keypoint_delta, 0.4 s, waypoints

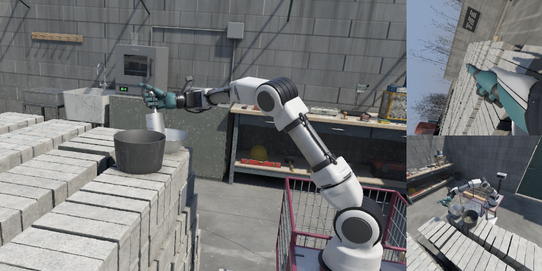R -213 183 1183, -60 -16 -78, -79 29 55, 0, tips 70 93 80, 22 41 62, 6 39 53, -12 41 47. Camera 1481, 2 26 97, 100 -7 0

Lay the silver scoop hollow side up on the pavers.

R488527514492484511494493508t494503500i500502497m500503500r500502500
